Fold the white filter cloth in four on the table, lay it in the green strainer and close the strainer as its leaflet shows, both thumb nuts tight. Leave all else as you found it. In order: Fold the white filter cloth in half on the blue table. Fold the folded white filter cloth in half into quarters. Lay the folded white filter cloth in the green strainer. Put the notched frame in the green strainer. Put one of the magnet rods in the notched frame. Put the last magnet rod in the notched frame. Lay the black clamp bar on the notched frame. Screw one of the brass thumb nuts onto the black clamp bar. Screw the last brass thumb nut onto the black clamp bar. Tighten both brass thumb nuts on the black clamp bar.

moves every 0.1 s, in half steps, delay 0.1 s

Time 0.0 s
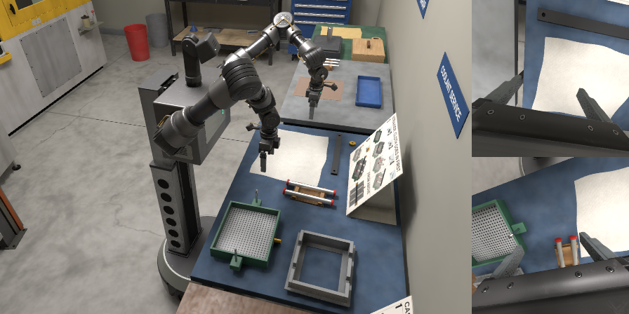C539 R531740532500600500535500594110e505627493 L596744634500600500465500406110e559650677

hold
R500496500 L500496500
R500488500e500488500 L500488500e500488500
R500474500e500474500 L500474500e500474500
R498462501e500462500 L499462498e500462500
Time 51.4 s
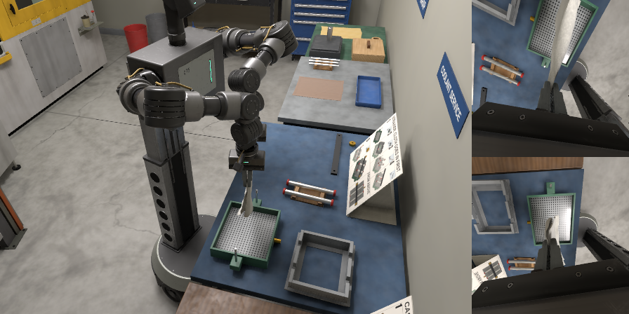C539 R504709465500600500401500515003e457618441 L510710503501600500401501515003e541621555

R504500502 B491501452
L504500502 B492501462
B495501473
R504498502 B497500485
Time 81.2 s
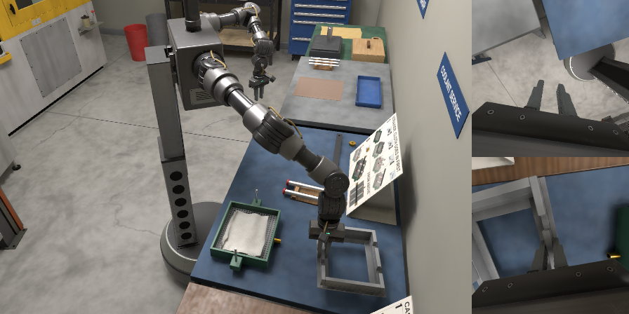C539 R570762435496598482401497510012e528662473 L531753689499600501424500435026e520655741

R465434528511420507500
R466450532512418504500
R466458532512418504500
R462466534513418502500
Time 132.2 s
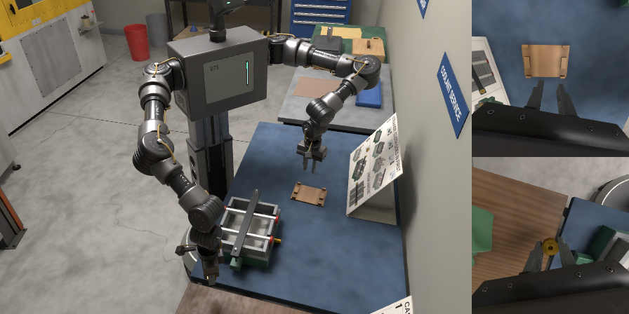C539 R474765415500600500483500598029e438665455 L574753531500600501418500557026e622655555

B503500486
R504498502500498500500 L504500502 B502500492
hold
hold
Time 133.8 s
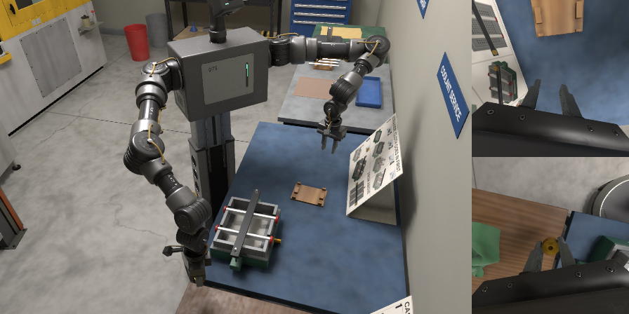C539 R467765414500600500486500599029e432665456 L601746560500600500425500567040e640649593

L588500596502506499500
L591500592500506500500
L592500590500506500505
L595500587
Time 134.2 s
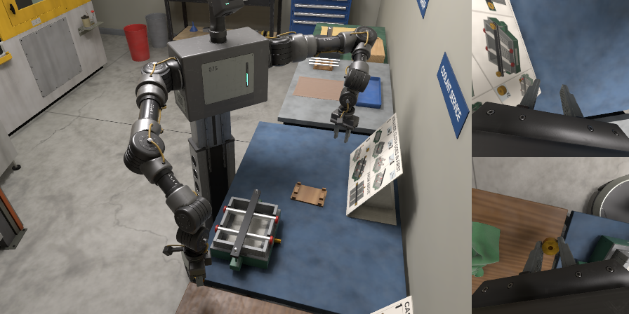C539 R467765415500600500486500599029e432665456 L620746579499600500428500569045e638652628

L600500584502506499500
L604500580501506497500
L607502576501506497500e472500554
L611508571499506498500e484494531
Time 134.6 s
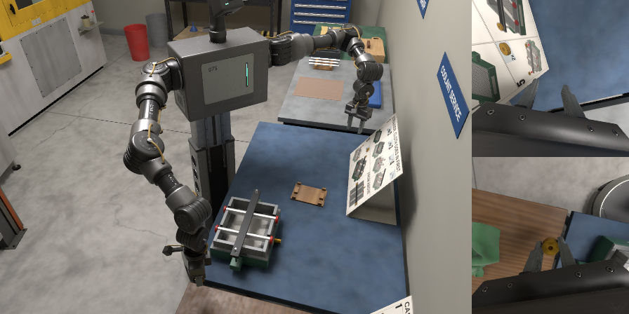C539 R467765415500600500487500599029e432665456 L640746597500600500431500572045e630656650

L611520564500506500500
L609538553502506499500
L604558545501506497500
L589578531
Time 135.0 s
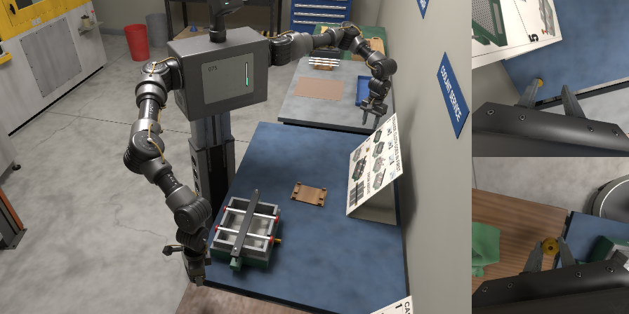C539 R467765415500600499486500599029e432665456 L662752610499600500434499575045e628655653

L572588522501504497500
L541576510501504497500
L518556503
L503530498
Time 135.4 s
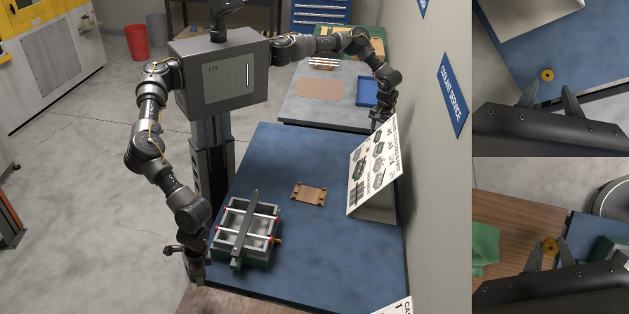C539 R467765414500600500486500599029e432665456 L674767614499600500436500576045e634656640

hold
L499500498
hold
hold
hold
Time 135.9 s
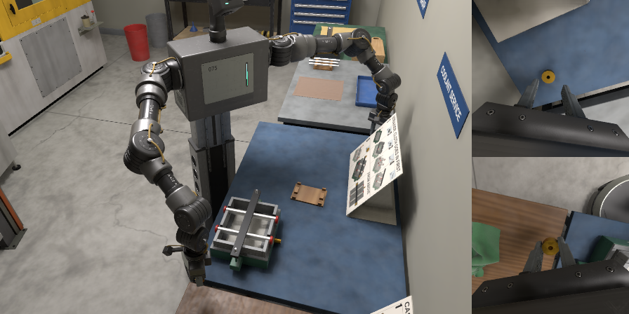C539 R467765414500600500486500599029e432665456 L674770614500600500436500577045e635657638

hold
L499500498
hold
L499500498
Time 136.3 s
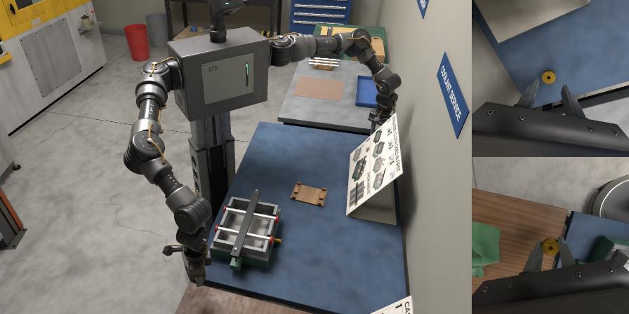C539 R467765414500600500486500599029e432665456 L674770614500600500436500577045e635657637

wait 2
L502532496500502500500
L503562493e511532456
L503566493e509538457
L501546497
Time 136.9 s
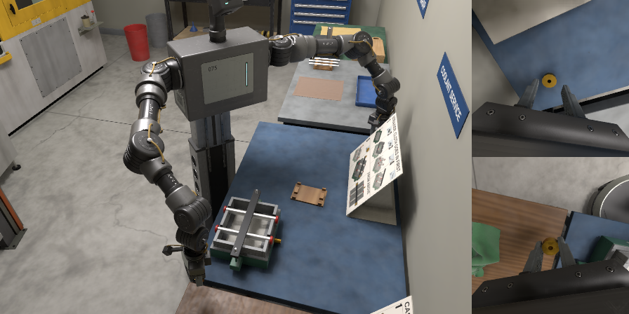C539 R467765415500600499487501599029e432665456 L675776613500600500436500577045e637660632

L502522499
hold
hold
L498498501502500499460
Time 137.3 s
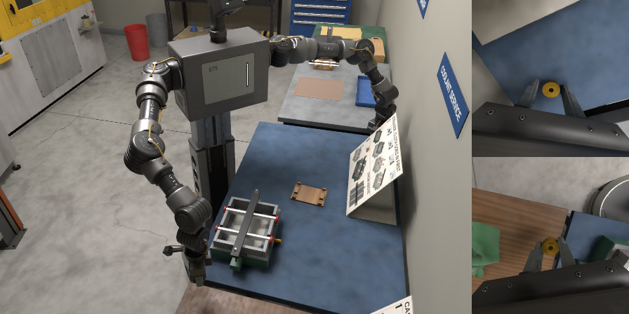C539 R467765414500600500486500599029e432665456 L675782612500600500436500577045e637664629

L500500500502500499460
L499500498500500500460
L500500500500500500466
hold
